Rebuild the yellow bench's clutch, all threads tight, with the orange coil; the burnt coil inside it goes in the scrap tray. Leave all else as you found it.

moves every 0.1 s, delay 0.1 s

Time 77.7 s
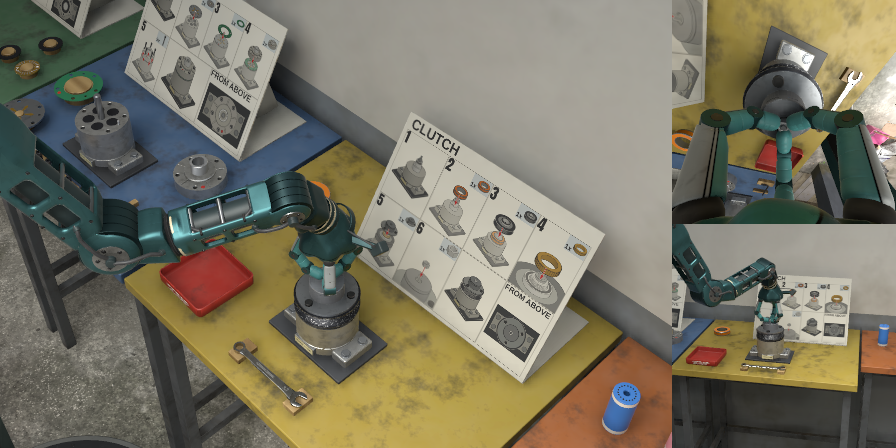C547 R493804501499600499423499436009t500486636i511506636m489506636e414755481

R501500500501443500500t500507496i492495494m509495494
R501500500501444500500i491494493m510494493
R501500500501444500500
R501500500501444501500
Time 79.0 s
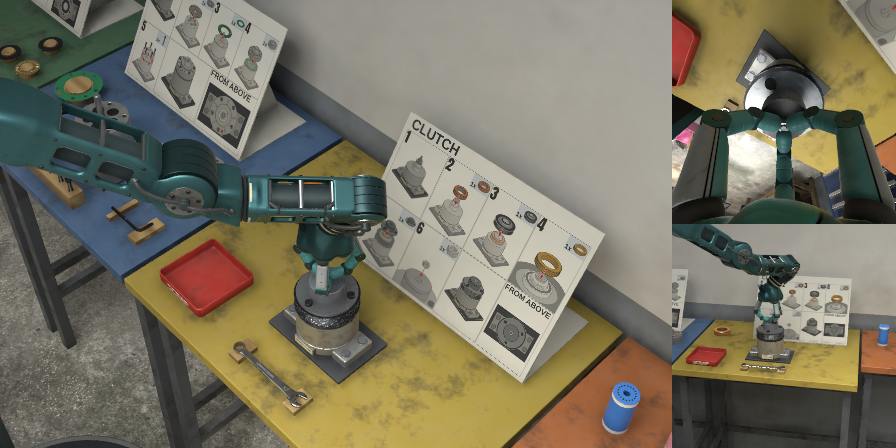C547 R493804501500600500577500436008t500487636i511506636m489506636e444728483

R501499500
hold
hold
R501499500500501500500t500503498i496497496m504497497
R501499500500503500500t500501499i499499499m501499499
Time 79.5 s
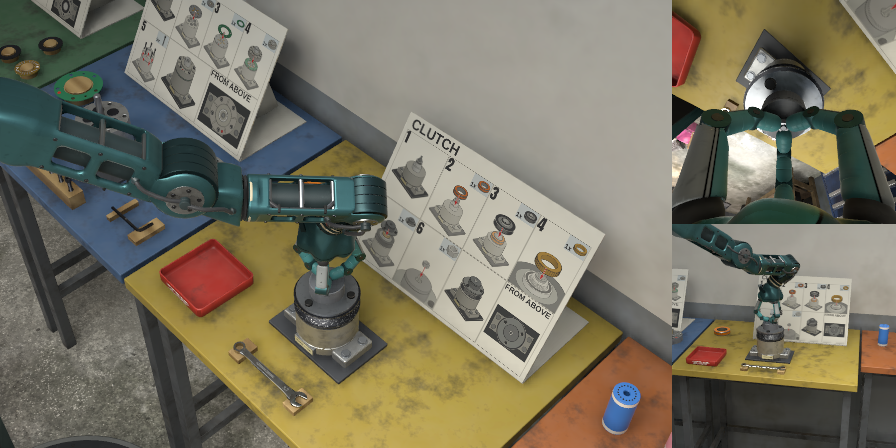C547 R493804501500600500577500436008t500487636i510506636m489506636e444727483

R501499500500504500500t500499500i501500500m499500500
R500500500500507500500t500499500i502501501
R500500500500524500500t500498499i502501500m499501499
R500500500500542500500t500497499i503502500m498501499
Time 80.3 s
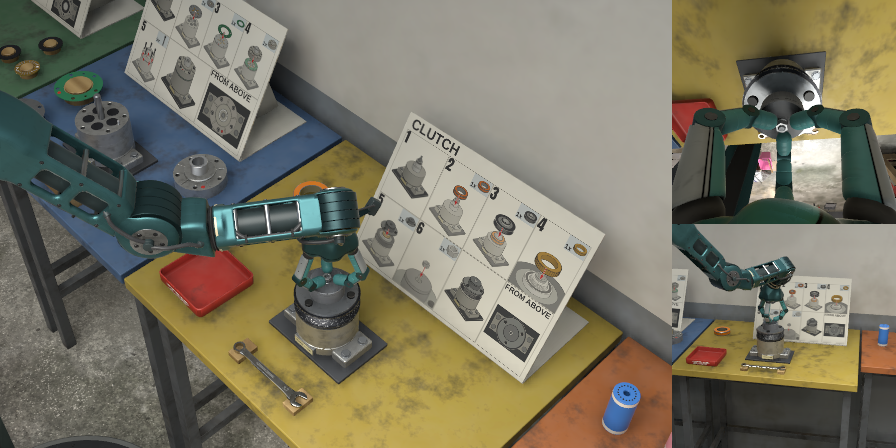C547 R494804501499600500502500400018t500482636i514508636m485508636e431744479

R499500501499556500500t500501501
R499501501499555499500i501500500
R499501501499556499500t500500501
R500500500500554499500
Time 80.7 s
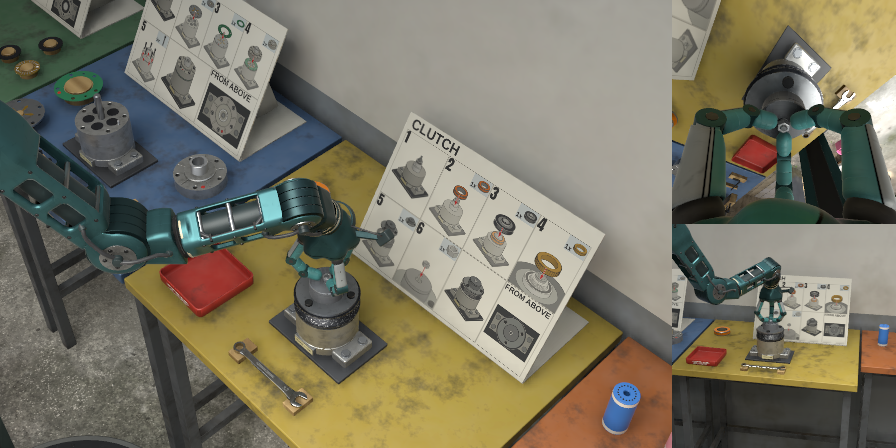C547 R493804501499600500428499431018t500482636i515509636m484509637e418753480

R501499501500535499500
R500500501500514500500
hold
hold
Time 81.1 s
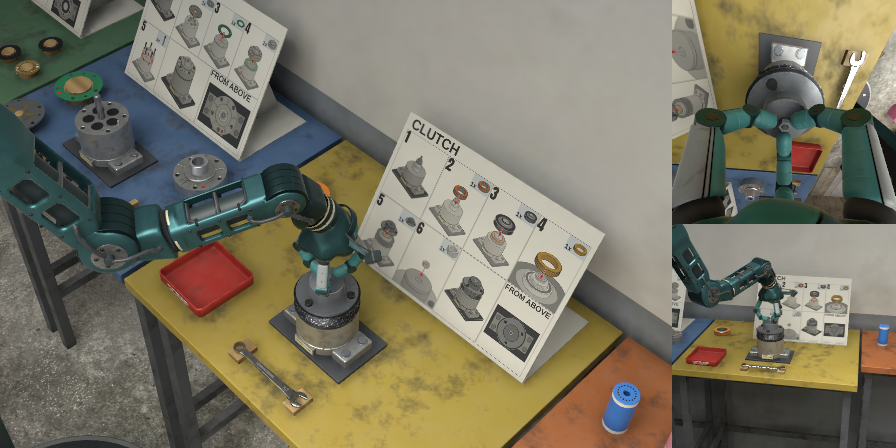C547 R494803501499600500406500466019t500482637i515509636m484509637e413756483

hold
hold
R499500500
R499501500
hold
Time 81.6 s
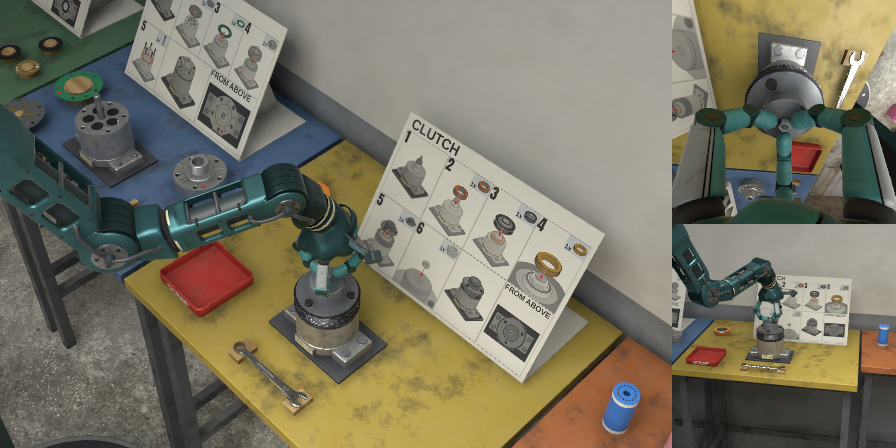C547 R493803501499600500406499466019t500482637i515509636m484509637e413756483

hold
hold
R500500500500499499500t500505500i496498500m504497500
R500500500499497499500
R500500500500496499500t500505500i496498500m504497500
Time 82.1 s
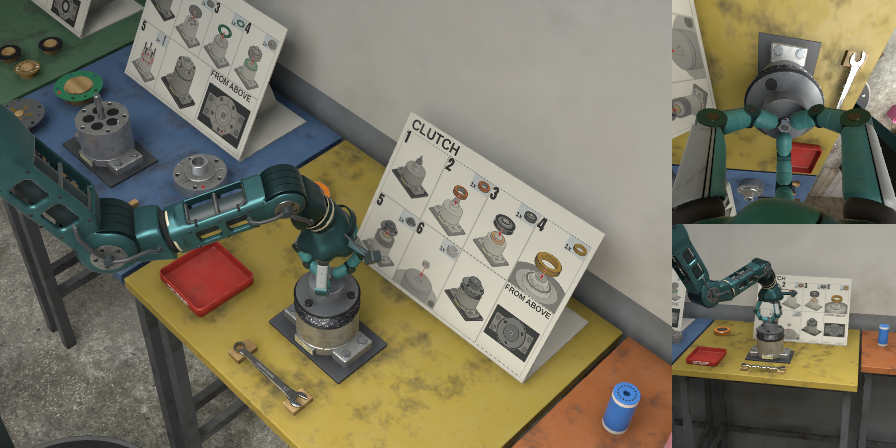C547 R493804501500600500406500465015t500484637i514508637m486508637e413756483

R500500500500493500500t500505500i496497500m505497500
R500500499500476500500t500501499i498499499m502499499
R500500499500456501500t500503497i495497496m506497496
R500501499500446501500t500506494i491495492m509495492
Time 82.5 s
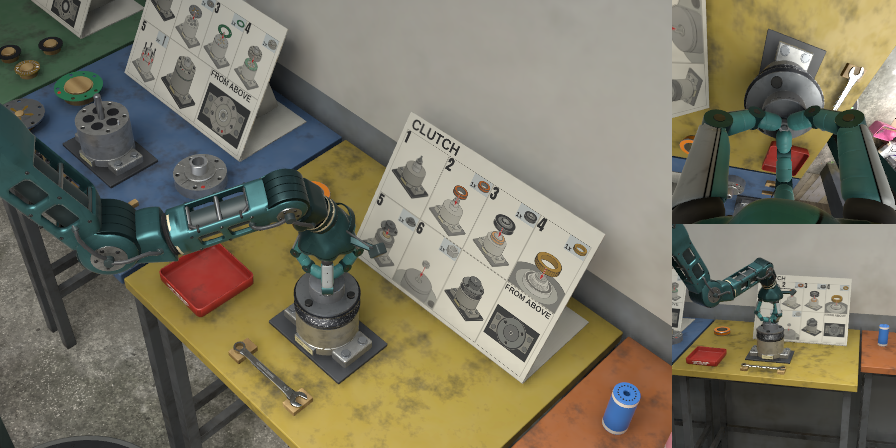C547 R493804501500600499418500443010t500487637i512507637m488507637e413756482

R500500499500443500500t500507494i490494492m510494491
R500499499501443500500i491495493m509495492
R500499499501443501500t500506496m509495493
R500499499500444501500
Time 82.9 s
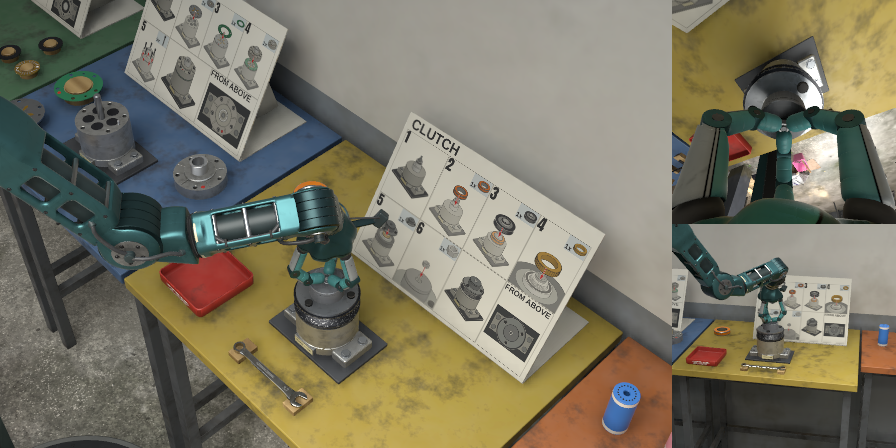C547 R493804501500600499486499401008t500488635i511506635m489506636e423750479

R500499499500444500500
R501499499500445501500
R501499498500448501500
R500499498500466501500
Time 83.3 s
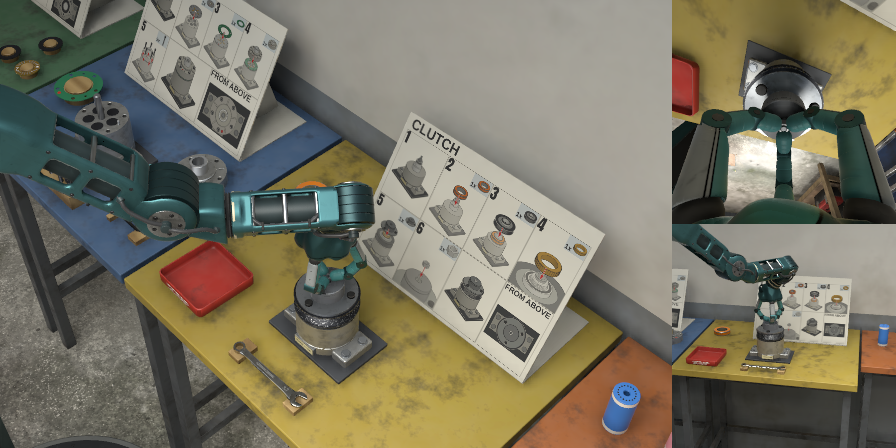C547 R493804501501600500562499421008t500488635i510506635m489506636e437737481

R500499499499486501500
hold
hold
R500499499500501500500t500505497i493496495m507496495
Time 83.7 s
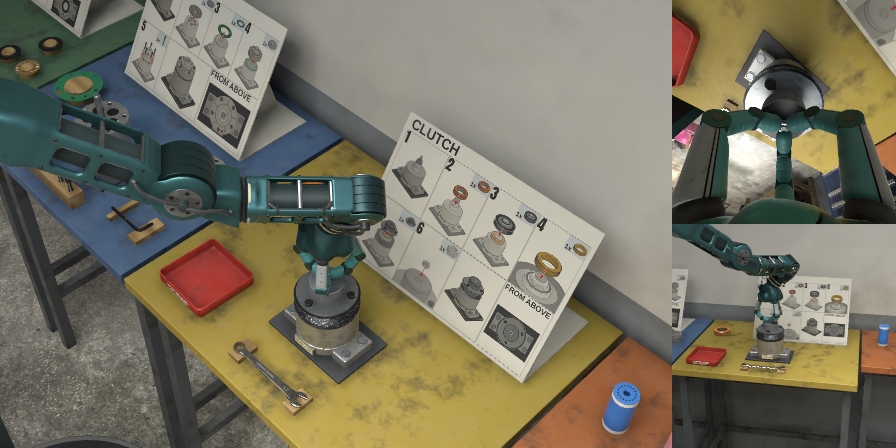C547 R493804501500600500577500436008t500488635i511506635m489506636e443729483

R500499499500503500500t500502499i497498498m503498498
R500499499500504500500t500499500i501500500m499500500
R500499499500507500500t500499500
R500500499500525500500t500498500i502501500m498501500
